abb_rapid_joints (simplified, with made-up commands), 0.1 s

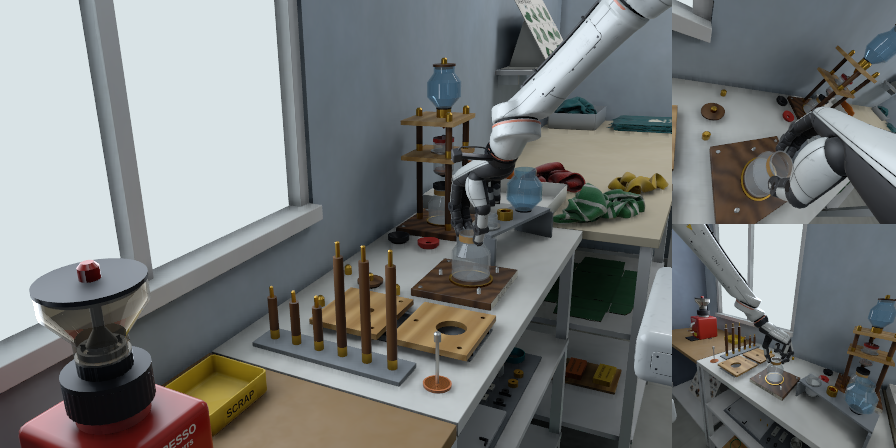R joints 13 8 129 -69 25 82, 557 -168 132, 0 0 -100, 70 -71 1, 43, tips 21 34 176, 34 98 178, 9 98 177, -15 61 79, -31 60 72. Torso joints 531. Base. Camera 121 1099 593, 50 -81 -31, -86 -51 -5
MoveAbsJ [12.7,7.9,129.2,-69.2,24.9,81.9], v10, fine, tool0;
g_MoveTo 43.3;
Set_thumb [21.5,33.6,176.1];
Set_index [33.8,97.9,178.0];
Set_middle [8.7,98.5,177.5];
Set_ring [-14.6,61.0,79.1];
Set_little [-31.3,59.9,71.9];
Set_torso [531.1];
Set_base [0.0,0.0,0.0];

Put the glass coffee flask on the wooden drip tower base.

MoveAbsJ [12.6,8.1,129.4,-70.1,24.7,83.0], v40, fine, tool0;
g_MoveTo 28.8;
Set_thumb [23.2,51.2,172.2];
Set_index [32.4,88.0,175.9];
Set_middle [8.5,90.7,174.4];
Set_ring [-15.0,61.5,78.7];
Set_little [-30.6,59.8,71.8];
